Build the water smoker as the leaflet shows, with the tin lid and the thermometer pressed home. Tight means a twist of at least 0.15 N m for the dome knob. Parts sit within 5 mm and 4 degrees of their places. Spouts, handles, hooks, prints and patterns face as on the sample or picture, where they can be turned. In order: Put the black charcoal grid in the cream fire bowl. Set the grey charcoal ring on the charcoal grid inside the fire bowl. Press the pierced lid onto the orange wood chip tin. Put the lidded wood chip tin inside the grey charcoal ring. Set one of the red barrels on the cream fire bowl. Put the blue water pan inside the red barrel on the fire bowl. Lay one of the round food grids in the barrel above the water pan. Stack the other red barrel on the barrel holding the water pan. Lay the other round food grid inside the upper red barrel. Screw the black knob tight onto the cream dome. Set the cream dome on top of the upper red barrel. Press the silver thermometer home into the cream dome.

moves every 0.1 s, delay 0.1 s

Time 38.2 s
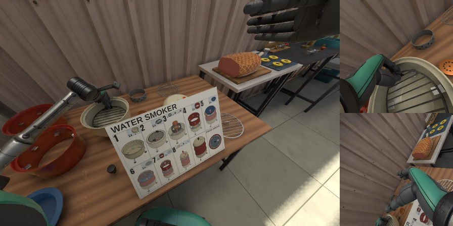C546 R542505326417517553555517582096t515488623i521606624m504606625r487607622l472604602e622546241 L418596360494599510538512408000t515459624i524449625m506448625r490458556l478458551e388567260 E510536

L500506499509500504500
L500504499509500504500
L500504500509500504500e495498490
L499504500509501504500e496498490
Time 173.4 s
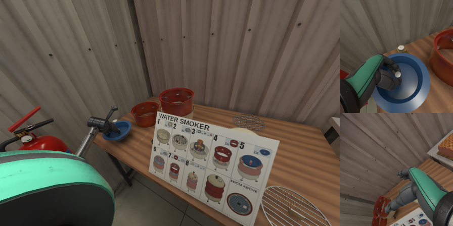C534 R580510297447517583585517550096t515488623i521606624m504606625r487607622l472604602e616551185 L405614381523591533582499443014t515469624i523440625m506440625r490459557l478459552e407590268 E535526

L501476499500504501500
L501464500500507501500e489488506
L503457500500509500500r499499499e488485509
L511453502500510500500e490485513
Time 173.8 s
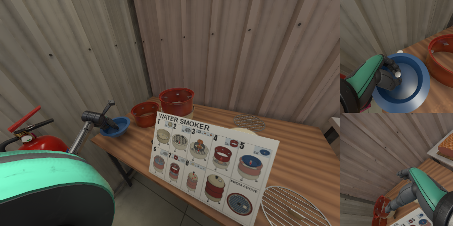C534 R580510297447517583585517550096t515488623i521606624m504606625r487607622l472604602e616551185 L405601381526591531577500436014t515469624i523440625m506440625r490458556l478458551e403586270 E535526

L520455504500511500500e492485518
L529460506500512500500
L535465508500511500500
L539469509500511500500
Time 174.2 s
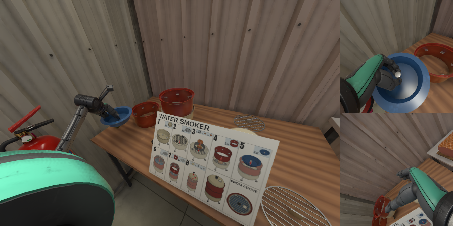C534 R580510297447517583585517550096t515488623i521606624m504606625r487607622l472604602e616551185 L415585383530591527567500425014t515469624i523440625m506440625r490458556l478458551e401581276 E535526

L541471509500510500500
L542473509500510500500
L542475510500510500500
L542475510500510500500
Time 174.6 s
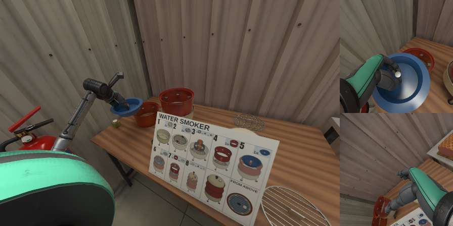C534 R580510297447517583585517550096t515488623i521606624m504606625r487607622l472604602e616551185 L433574388534592522555500416014t515469624i523440625m506440625r490458556l478458551e400573287 E535526

L543474510500510500500
L543474510500510500500
L541476510501510500500
L534479508501508499500
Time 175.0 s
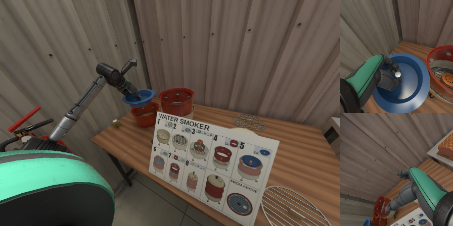C534 R580510297447517583585517550096t515488623i521606624m504606625r487607622l472604602e616551185 L452563392536592516541500409014t515469624i523440625m506440625r490458556l478458551e400559298 E535526

L527483507500506499500
L522485506500505499500e505477511
L523483508500505499500e521507519
L533480510500508499500e537521528
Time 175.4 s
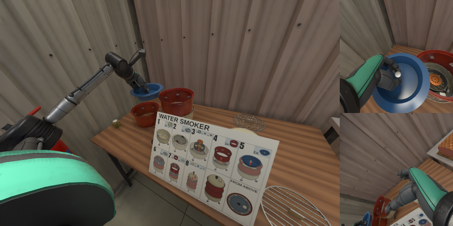C534 R580510297447517583585517550096t515488623i521606624m504606625r487607622l472604602e616551186 L466555396538592512531500405014t515469624i523440625m506440625r490458556l478458551e404547307 E535526

L541477511501510499500
L543474511501510500500
L543475511501510500500
L544476511501511499500
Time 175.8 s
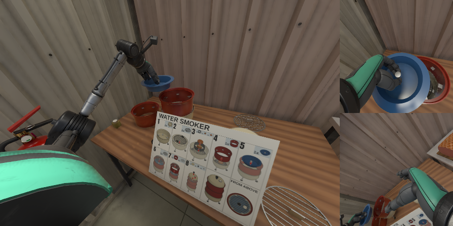C534 R580510297447517583585517550096t515488623i521606624m504606625r487607622l472604602e616551185 L482546400539592507518500402014t515469624i523440625m506440625r490458556l478458551e419551317 E535526

L544485511501512499500
L542500511501514500500
L532517509501514500500
L516532505501512499500
